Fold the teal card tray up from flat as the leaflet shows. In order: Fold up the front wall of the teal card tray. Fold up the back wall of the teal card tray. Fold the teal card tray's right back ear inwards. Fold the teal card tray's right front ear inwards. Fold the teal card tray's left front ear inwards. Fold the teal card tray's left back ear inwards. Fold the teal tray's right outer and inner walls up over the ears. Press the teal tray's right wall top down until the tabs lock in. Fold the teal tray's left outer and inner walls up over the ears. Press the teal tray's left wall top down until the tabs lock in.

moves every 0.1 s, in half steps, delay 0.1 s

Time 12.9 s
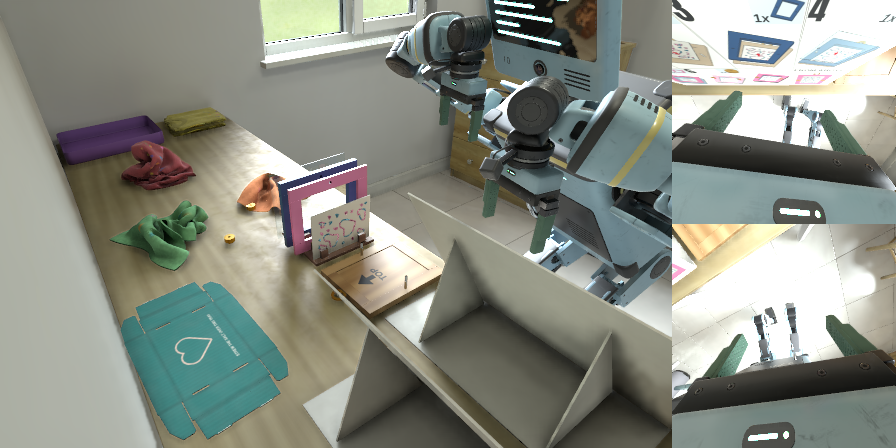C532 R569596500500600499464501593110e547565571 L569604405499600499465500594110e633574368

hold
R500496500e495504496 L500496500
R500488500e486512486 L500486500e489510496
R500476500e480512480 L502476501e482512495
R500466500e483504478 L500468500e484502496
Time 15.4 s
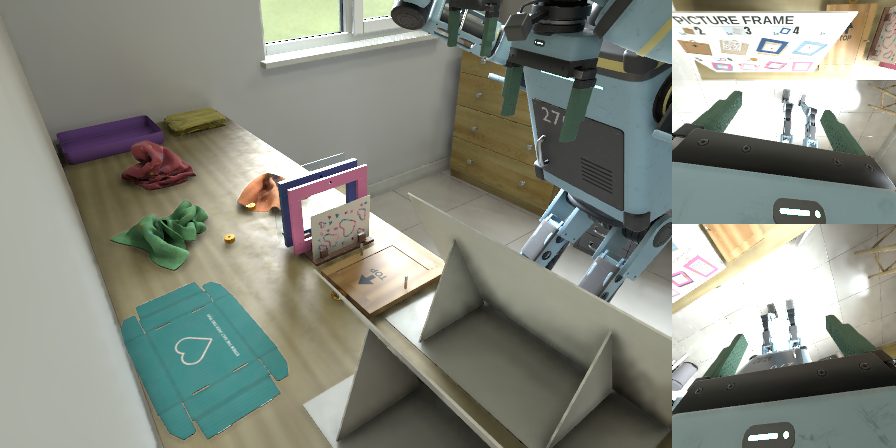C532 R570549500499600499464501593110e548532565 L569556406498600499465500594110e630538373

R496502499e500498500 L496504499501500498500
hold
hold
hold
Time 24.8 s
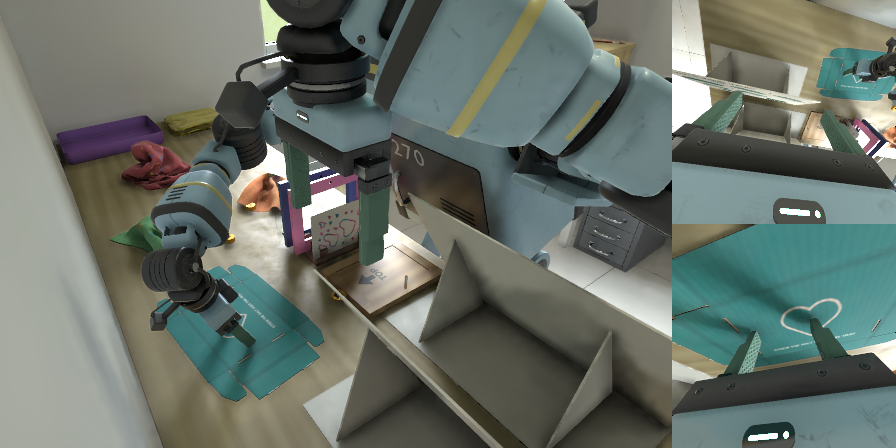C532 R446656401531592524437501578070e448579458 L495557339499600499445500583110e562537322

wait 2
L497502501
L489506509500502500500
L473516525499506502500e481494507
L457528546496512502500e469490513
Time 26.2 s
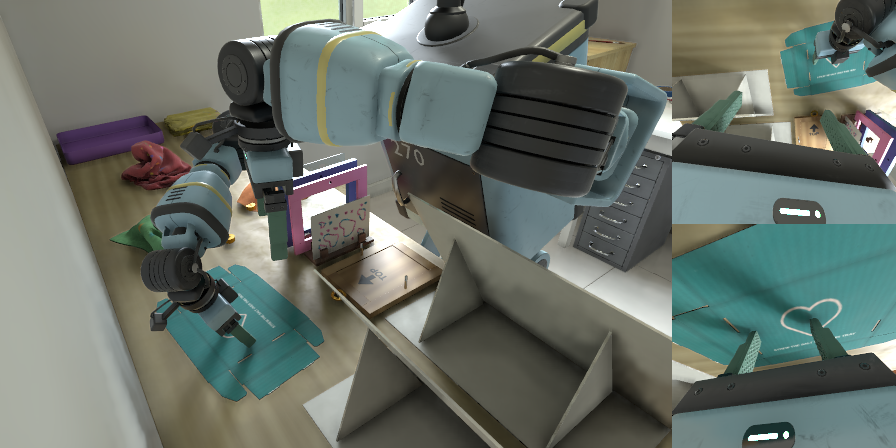C532 R446656401531592524437501578070e448579458 L471589385495600496478503597110e533531340

L508612618503530499500e437494569
L521610605502528497500e444496569
L531602590502526497500e451498566
L538592576503522495500e459500562
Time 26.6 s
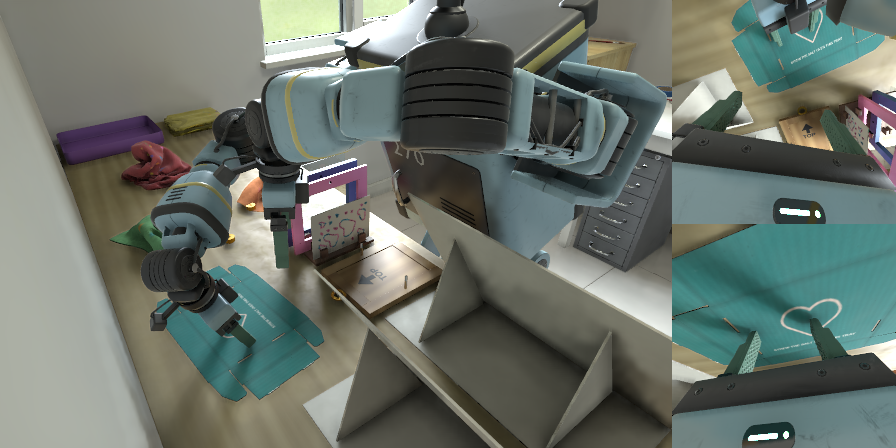C532 R446656401531592524437501578070e448579458 L474613409496600497500503600110e520531356

L539576557503518495500e469500554
L534562542502514497500e476500547
L527548528502510497500e482500534
L520532516502508497500e489500524
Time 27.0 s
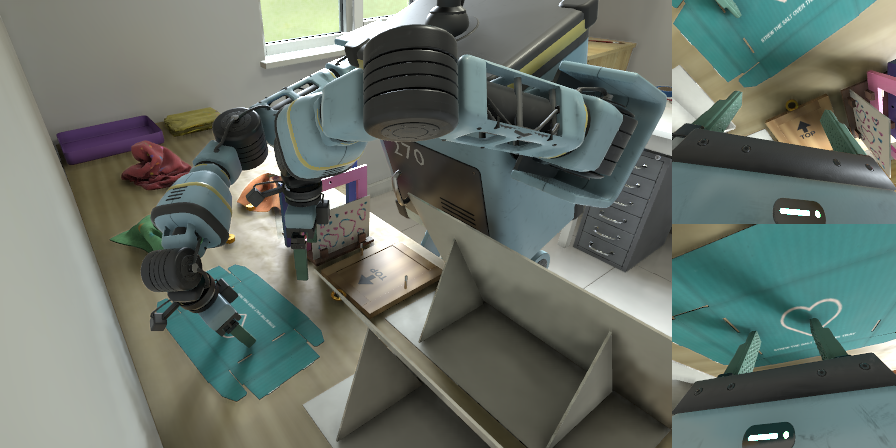C532 R446656401531592524437501578070e448579458 L483630421499600500513501599110e515531366

L510516507
hold
hold
hold
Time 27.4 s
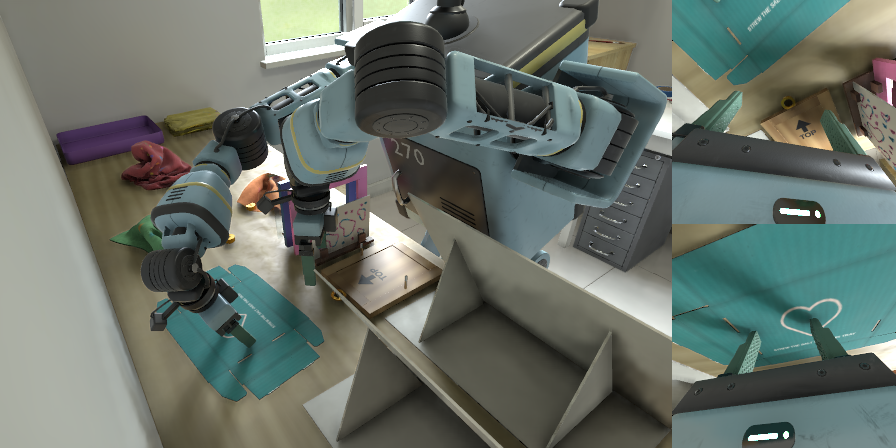C532 R446656401531592524437501578070e448579458 L484632422500600500515500599110e514531368

R509518511 L496504502500502500491
R511518512 L494512506500504500469
R516518516 L490522508500506500500
R519520518 L489528509500508500461
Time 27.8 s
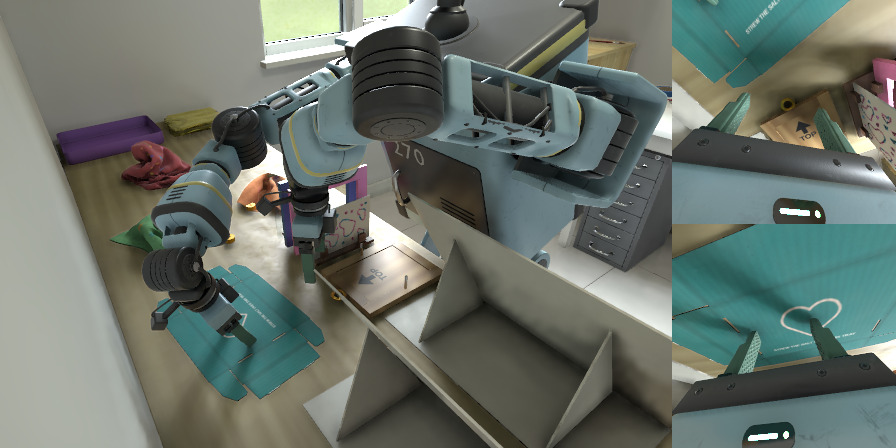C532 R447656402531592524438501578070e447579459 L483635423500600500518500598071e513533369

R521520519 L487534513500510500500
R523520520 L486538514500512500460
R521520519 L486542514500512500500e483546511
R519522518 L486542514500512500473e486554503
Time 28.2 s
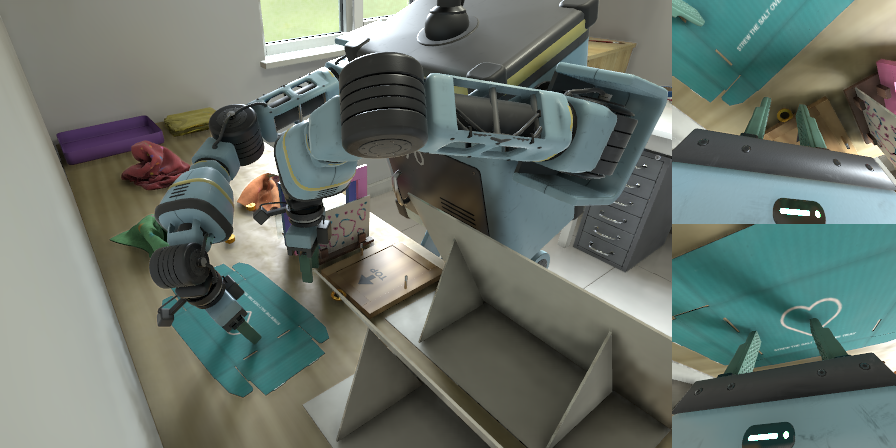C532 R449656403531592524438501578070e446578461 L480643426500600500526500597024e509541371

R516522516 L488538511500510500500e489556498
L490534508499508502496e494556491
L491532506e496550492
L495526504500504500495e497534498
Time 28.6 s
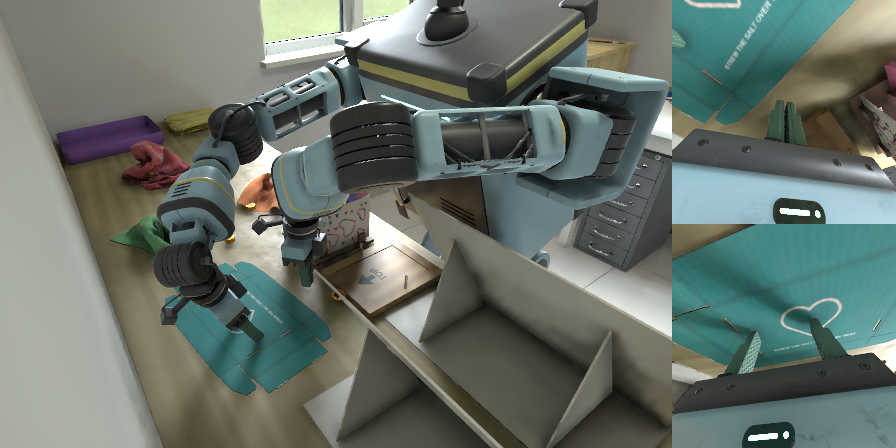C532 R450656404531592524438501578070e445578462 L478651428500600500532500595000e507553370

L498522503e499522502
L498520503
L499518502
L500518500e501524496
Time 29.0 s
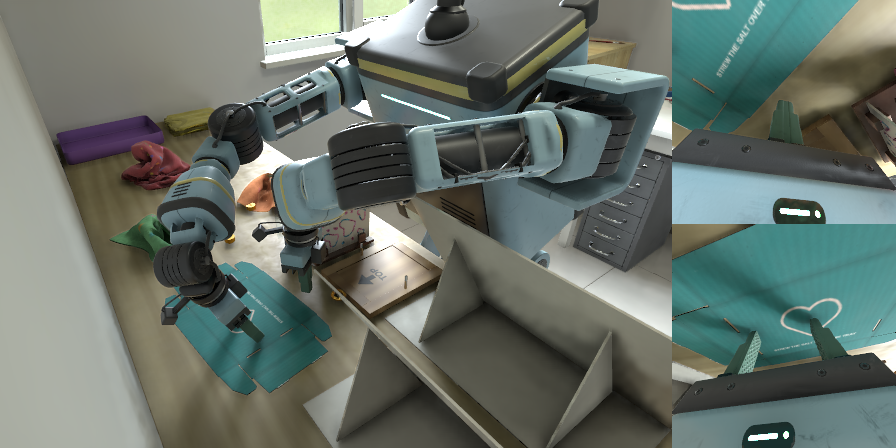C532 R450656404531592524438501578070e445578462 L477655429500600500533500594000e507557371

L498516499e502528489
L498514499e503526492
L500510500
L500506500
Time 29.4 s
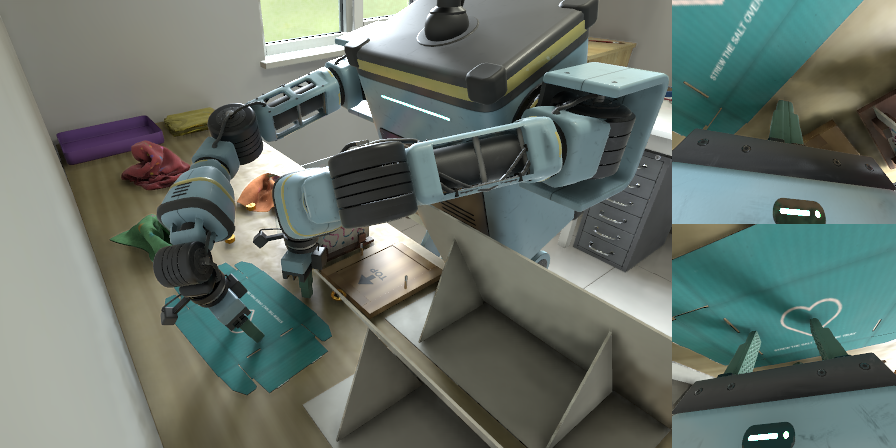C532 R450656404531592524438501578070e445578462 L477658429500600500533500594000e507562370

hold
L500504500
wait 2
R509520508 L493504496
R506520506 L486502493
R504520505 L482502488
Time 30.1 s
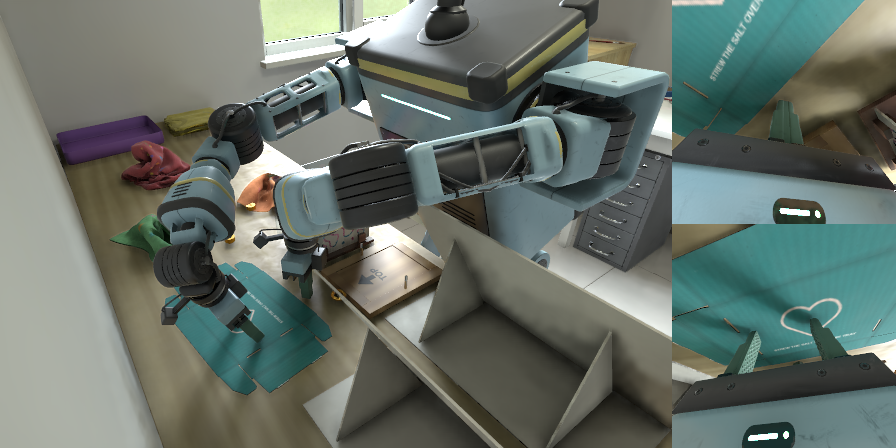C532 R450656404531592524438501578070e446579462 L477658428500600500533500594000e508563370

L487502491
hold
hold
L493502496
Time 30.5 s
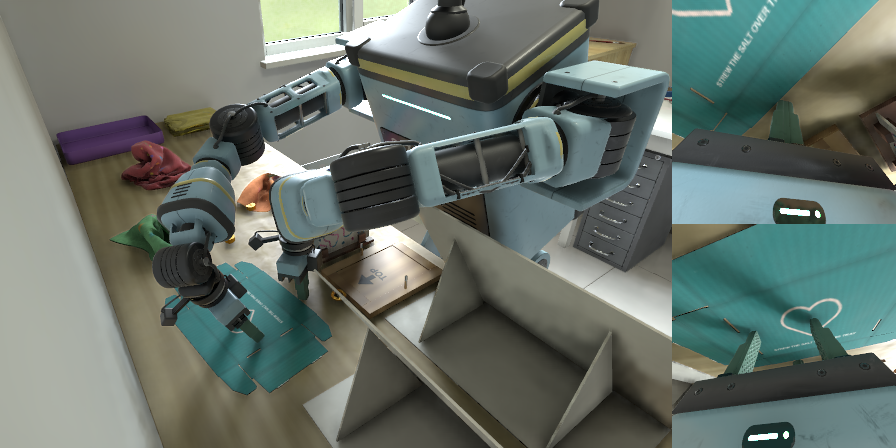C532 R450656404532592524438501578070e446579461 L475658427501600500533500594000e508563369

hold
L492498494
L492496494
L492492494
L493486493
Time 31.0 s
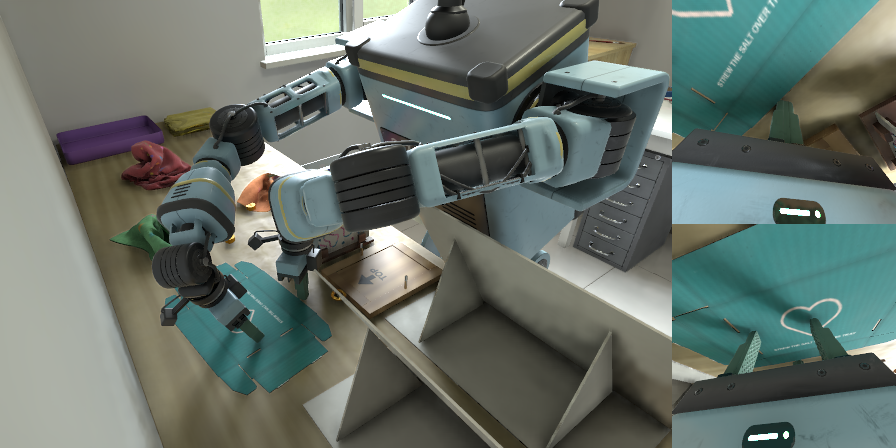C532 R450656404532592525438501578070e446579461 L475657427501600500533499594000e508563369

L491482492
L488480489
L483478486497500505500
L477476480493500510500
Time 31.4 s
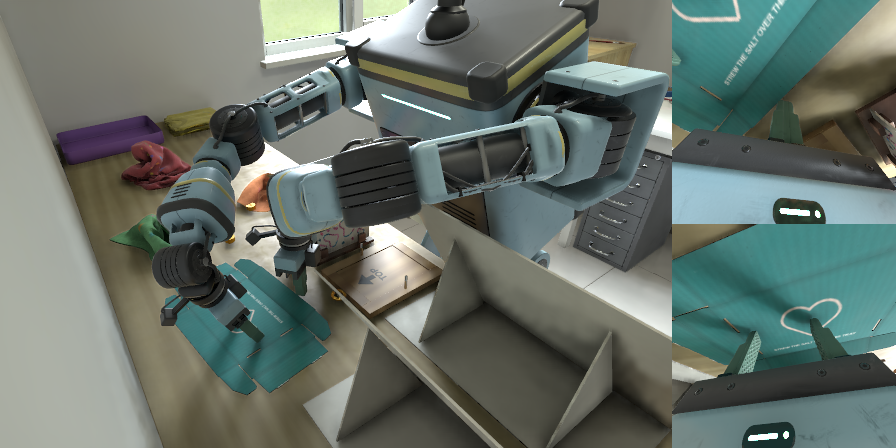C532 R450656404532592525438501578070e446579461 L474653426500600500533500594000e508560368

L471480476488500514500
L466488472484500516500
L461498469482500519500
L466506472484500520500
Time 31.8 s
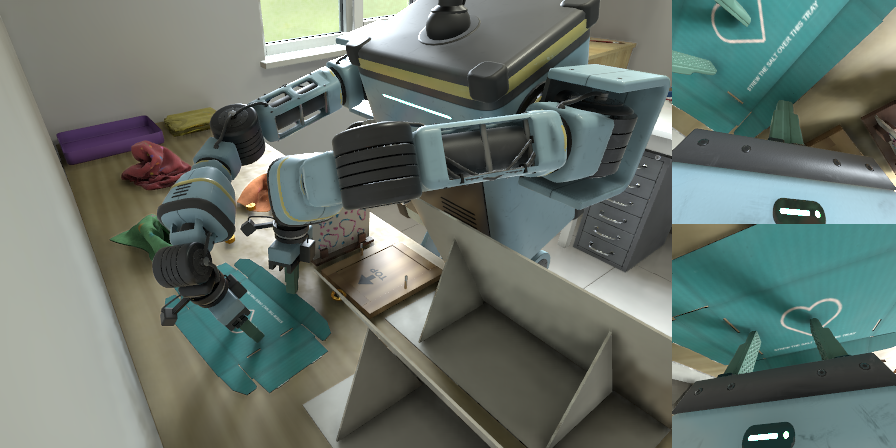C532 R450656404532591525438501578070e446579461 L468650421489599490533513594000e508555370

L472508477484500520500e495500511
L476516479485500519500e497520505
L481524482486500514500e498536499
L484524484488500514500e500538500
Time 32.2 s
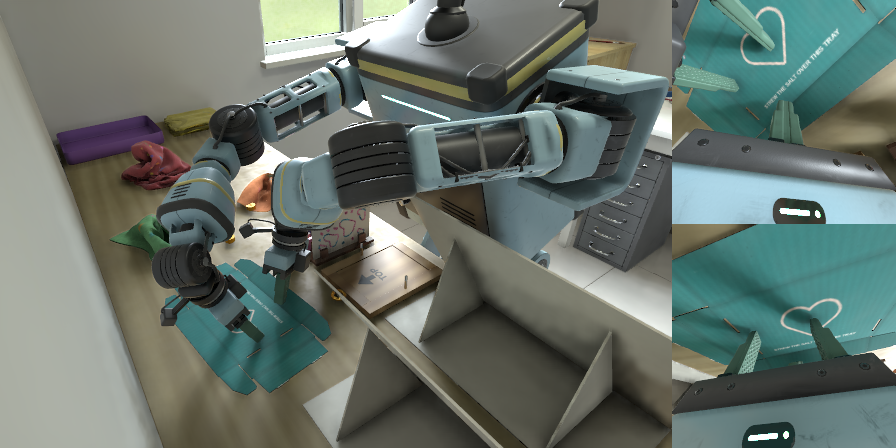C532 R450656404532591525438501578070e446579461 L463653417476595479530528591000e507559371

L491520492492500509500e501534498
L494512494e502526497
L497510498499500502500e503522492
Le503516492
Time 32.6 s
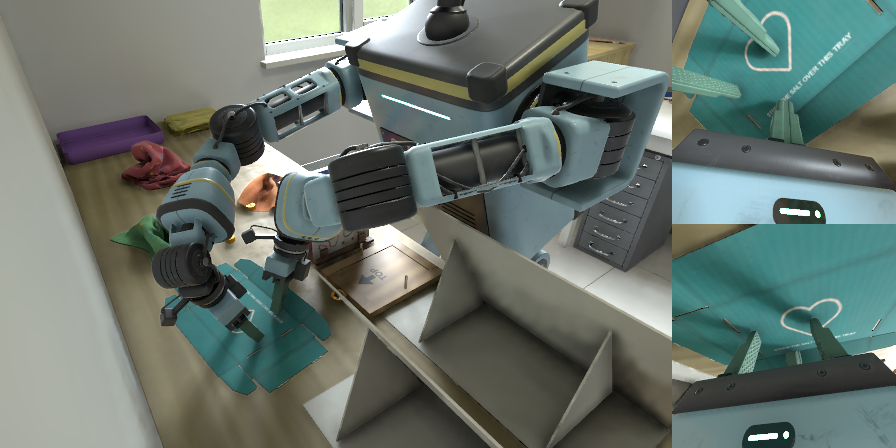C532 R450656404532591525438501578070e446579461 L462656416471593476529533590000e507565370

L498502499
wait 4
L498502499
L498504499
hold
hold
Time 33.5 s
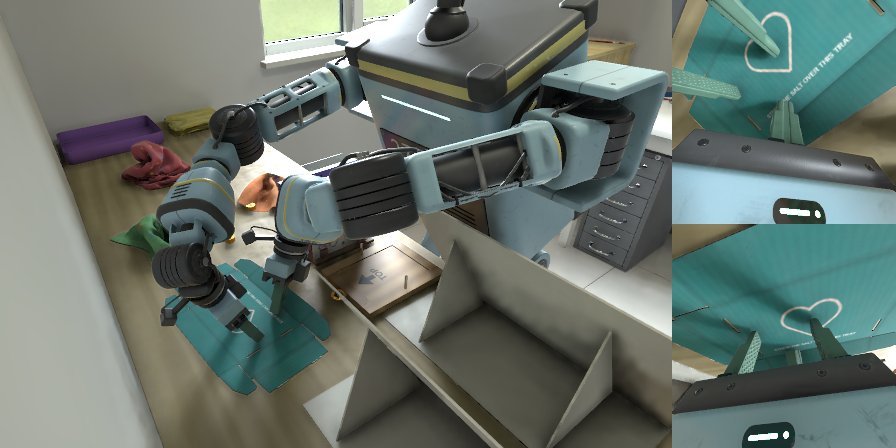C532 R450656404532592525438501578070e446579461 L461656416471593476529533590000e508566370

L502492501505500496500
L507480507509500494500
L512474511513500492500
L516474516517502489500
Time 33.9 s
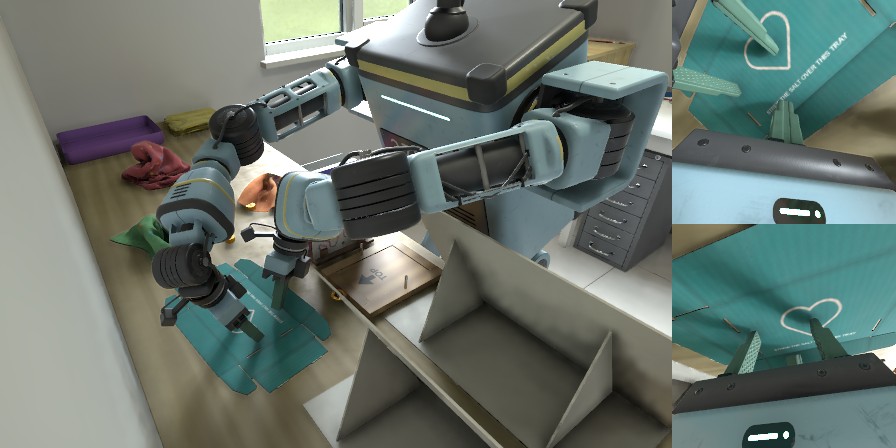C532 R450656404532591525438501578070e446579461 L463652417475595481530526592000e509564367

L523484520514502490500
L530496527513502492500
L535502533513500492500
L537502532513500492500
